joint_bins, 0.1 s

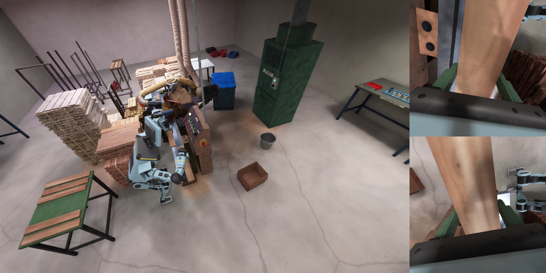R joints 127 45 -78 112 99 -103 -22, 469 -197 179, 0 -1 -100, -100 -1 0, 76. L joints 122 79 -69 128 -77 106 -38, 377 362 182, 0 0 -100, -100 0 0, 76. Torso joints 317. Base. Camera 452 -1303 1660, 18 68 -71, 94 -33 -8

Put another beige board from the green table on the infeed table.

128 128 128 128 128 128 128 152 128 128 128 128 128 128 128 152 128 130 130 126
